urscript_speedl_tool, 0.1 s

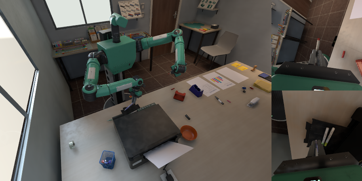R -36 810 758, -18 96 -23, 77 -1 -64, 9. L 359 714 1077, -6 65 76, 43 70 -57, 8. Base. Camera 927, -1 67 75, 100 2 0

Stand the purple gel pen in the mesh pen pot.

speedl(in_tool([-0.096, -0.017, -0.244, -0.06, -0.01, 0.29]), a=5) # right
rq_move(254) # right
speedl(in_tool([0.000, 0.000, 0.000, 0.00, 0.00, 0.00]), a=5) # left
rq_move(236) # left
set_base([0.000, 0.000, 0.00])
